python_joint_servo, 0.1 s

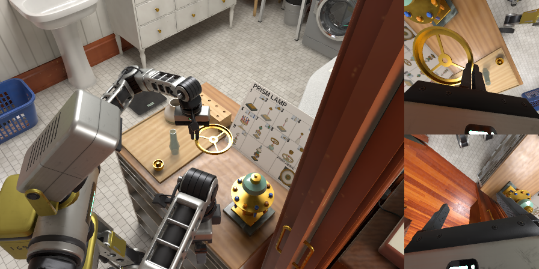R joints 134 30 -103 96 -52 97 -117, 389 -109 399, 0 0 -100, 0 100 0, 110. L joints 89 67 -67 113 -83 108 -52, 391 303 284, 7 -1 -100, -99 14 -7, 5. Torso joints 446. Base. Camera 378 -453 1151, 3 66 -75, 100 -5 0
right.servo_j([2.335, 0.531, -1.799, 1.669, -0.909, 1.689, -2.039])
right.gripper.move(0.110)
left.servo_j([1.560, 1.177, -1.165, 1.977, -1.455, 1.879, -0.899])
left.gripper.move(0.005)
torso.move(0.446)
base.move(0.000, 0.000, 0.000)

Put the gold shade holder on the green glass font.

right.servo_j([2.339, 0.530, -1.797, 1.662, -0.904, 1.696, -2.042])
left.servo_j([1.644, 0.969, -1.267, 1.842, -1.493, 1.837, -0.830])
left.gripper.move(0.000)
torso.move(0.443)
